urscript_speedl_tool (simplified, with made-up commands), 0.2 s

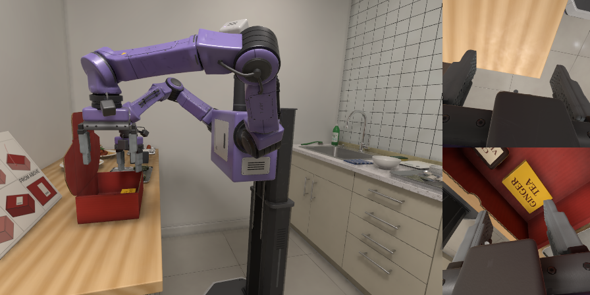R -348 250 875, 1 100 -4, -97 2 23, 66. L -269 135 559, -2 100 8, 96 0 28, 94. Base. Camera 379, 1 18 98, 100 -3 0

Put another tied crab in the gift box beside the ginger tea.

right: speedl(in_tool([-0.210, 0.107, -0.025, -0.09, 0.10, 1.04]), a=5)
right: rq_move(66)
left: speedl(in_tool([0.000, 0.000, 0.000, 0.00, 0.00, 0.00]), a=5)
left: rq_move(0)
set_base([0.000, 0.000, 0.00])
